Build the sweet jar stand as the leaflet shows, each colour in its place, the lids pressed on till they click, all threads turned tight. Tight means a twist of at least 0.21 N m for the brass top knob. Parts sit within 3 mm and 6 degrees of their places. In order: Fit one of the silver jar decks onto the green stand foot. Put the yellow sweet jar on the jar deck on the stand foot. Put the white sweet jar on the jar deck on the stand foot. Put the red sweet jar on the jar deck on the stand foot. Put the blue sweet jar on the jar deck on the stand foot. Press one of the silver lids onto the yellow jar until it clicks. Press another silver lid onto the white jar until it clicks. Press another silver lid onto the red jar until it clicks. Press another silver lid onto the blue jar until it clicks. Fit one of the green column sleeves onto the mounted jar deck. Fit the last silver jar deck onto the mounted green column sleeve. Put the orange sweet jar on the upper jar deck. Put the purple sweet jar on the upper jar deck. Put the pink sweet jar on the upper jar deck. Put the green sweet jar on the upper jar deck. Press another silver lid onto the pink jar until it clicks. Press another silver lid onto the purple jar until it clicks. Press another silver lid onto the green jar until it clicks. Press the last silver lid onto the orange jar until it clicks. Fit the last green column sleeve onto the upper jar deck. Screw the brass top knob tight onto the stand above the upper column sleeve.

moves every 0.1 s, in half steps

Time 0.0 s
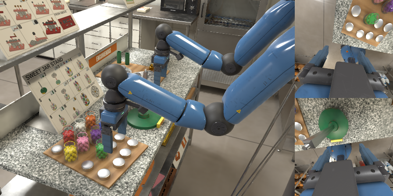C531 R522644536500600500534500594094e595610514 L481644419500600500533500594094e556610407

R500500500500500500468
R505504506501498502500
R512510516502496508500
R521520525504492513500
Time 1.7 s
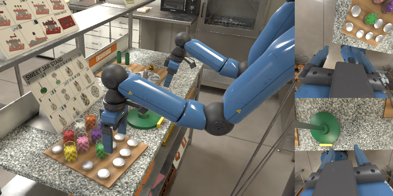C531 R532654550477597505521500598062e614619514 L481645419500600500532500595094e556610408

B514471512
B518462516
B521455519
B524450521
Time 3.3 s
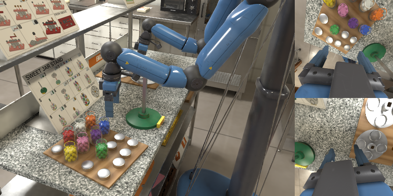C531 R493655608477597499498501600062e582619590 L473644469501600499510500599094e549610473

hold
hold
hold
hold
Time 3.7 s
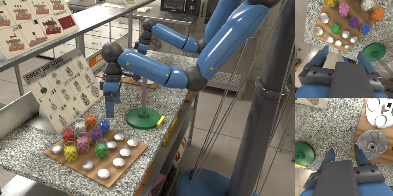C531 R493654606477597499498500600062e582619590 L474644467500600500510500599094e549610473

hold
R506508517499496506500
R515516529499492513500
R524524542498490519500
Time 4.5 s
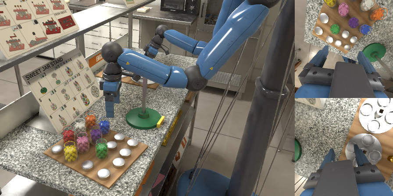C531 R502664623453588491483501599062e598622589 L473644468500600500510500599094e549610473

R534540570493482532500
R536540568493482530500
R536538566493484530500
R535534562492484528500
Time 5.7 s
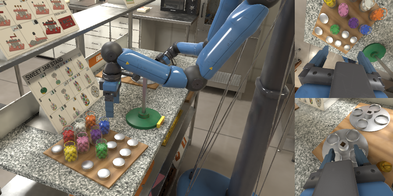C531 R513682649426559467460501591062e595619604 L473644468500600500510500599094e549610473

R500498500500500502500
hold
R500500500500500500500
hold
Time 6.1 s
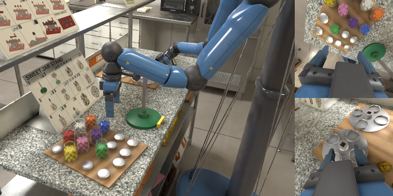C531 R513682649426559467460500591062e595619604 L473644468500600500510500599094e549610473

R493506495
R484512491
R479516488
R477518489
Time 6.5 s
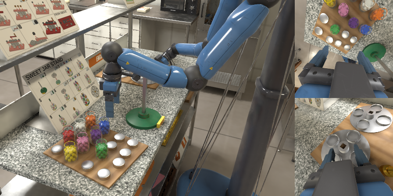C531 R510684647426559467459500591062e594619605 L473644468500600500510500599094e549610473

R477518489
R479518488
R481514490
R486510493
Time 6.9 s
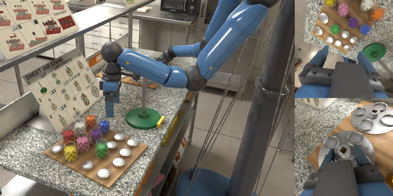C531 R505688645426559467459500591062e591618606 L473644468500600500510500599094e549610473

hold
hold
R500500500500500500460
R500500500500500500460
R500500500500500500460
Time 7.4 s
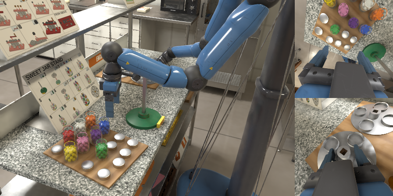C531 R505689645426559467460500591062e590618607 L473644468500600500510500599094e549610473

hold
R500500500500500500460
R500498500500500500460
R500496500500500500490
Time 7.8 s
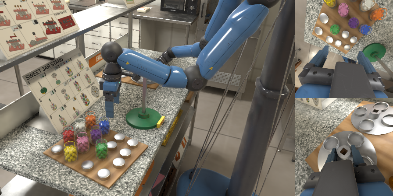C531 R505689644426559467459500591047e590618607 L473644468500600500510500599094e549610473

R500480500500500500490
R500460500500500500490
R498442492
R497430480
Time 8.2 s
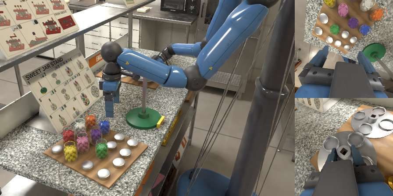C531 R504682644426559467460500591047e593619603 L473644468500600500510500599094e549610473

R495426458500498502500
R490428439
R487432423
R485434417
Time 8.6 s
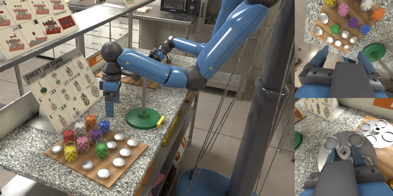C531 R502667632427560467459500591047e599622592 L473644468500600500510500599094e549610473

R483434418498498502500
R484436420
R486436419
R488434419
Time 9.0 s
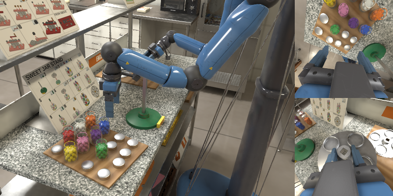C531 R499653613427559467459500591047e606622585 L473644468500600500510500599094e549610473

R491436416500498500500
R493438415
R495438415
R499440414
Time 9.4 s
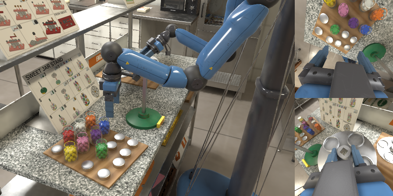C531 R497639594427560467458500591047e611622582 L473644468500600500510500599094e549610473

R501440414498500502500
R503440413
R506442410
R508446410
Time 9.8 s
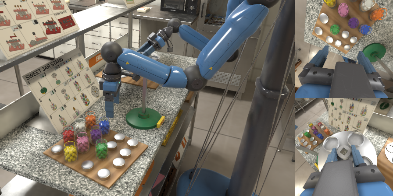C531 R497627575427559467459500591047e613622583 L473644468500600500510500599094e549610473

R510450409498500500500
R512454407498502500500
R513462403
R513470403500500502500
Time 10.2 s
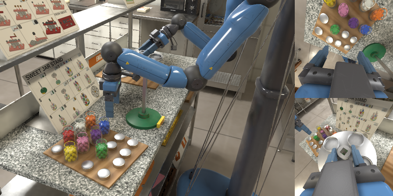C531 R499617554426560468460500592047e611622584 L473644468500600500510500599094e549610473

R511482405
R510494409498500500500
R509506424
R507514443500500500500
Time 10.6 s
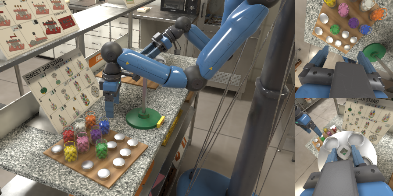C531 R501616534426559469461500592047e607622583 L473644468500600500510500599094e549610473

R505520466
R505518485
R503510495
hold
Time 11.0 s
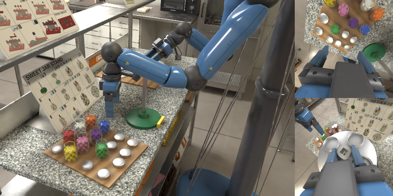C531 R502620529426559469461500592047e607622583 L473644468500600500510500599094e549610473

hold
hold
hold
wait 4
R504498499498502502500
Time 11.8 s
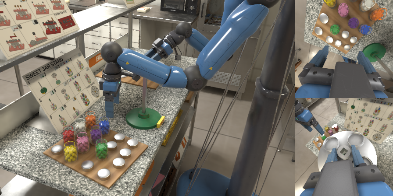C531 R502620529426559469461500592047e607622583 L473644468500600500510500599094e549610473

R504502499
R504506499
R502508500
R502508500
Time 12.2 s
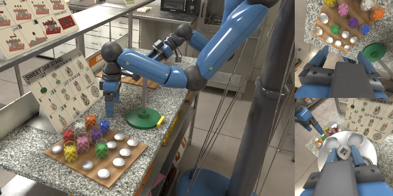C531 R502622529425559469462500593047e608622584 L473644468500600500510500599094e549610473

R502508500
R502506500
R502506500
R502508500
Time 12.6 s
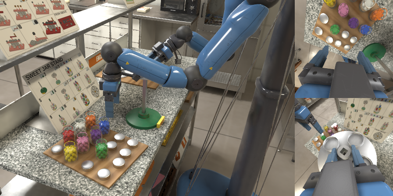C531 R502625529425559469462500593047e609622584 L473644468500600500510500599094e549610473

R502508500
R502506500
R502508502
hold
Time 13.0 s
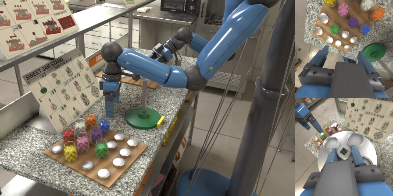C531 R502627529425559469462500592047e610622585 L473644468500600500510500599094e549610473

R500506500
hold
hold
hold
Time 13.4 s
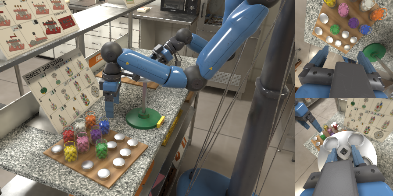C531 R502627529425559469462500593047e610622585 L473645468500600500510500599094e549610473

R500512502
R500532502
R500554500
R500564500
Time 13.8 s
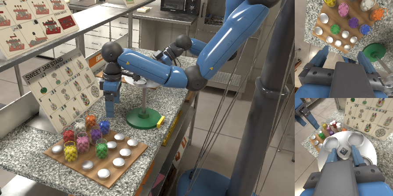C531 R502636529425559469462500593047e612622586 L473644468500600500510500599094e549610473

R500572500
R500572500
R498572500
R498574500
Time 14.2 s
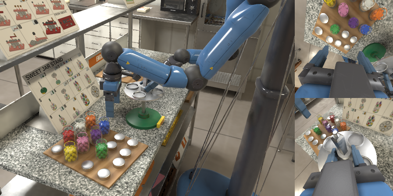C531 R502653529425558469462500593047e614622588 L473644468500600500510500599094e549610473

R498574500
R498572500
R498570500
R498570500500502500500
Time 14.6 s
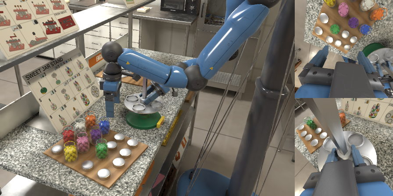C531 R502670529425558469462500593047e614622588 L473644468500600500510500599094e549610473

R498560500
R498550500
R498536500
R498526500500500500515
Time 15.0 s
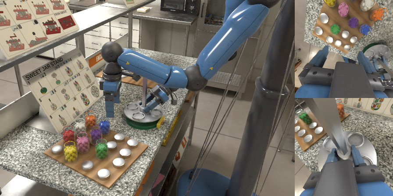C531 R502680529425558470463500593047e612622586 L473644468500600500510500599094e549610473

R498512500
hold
hold
R498500500
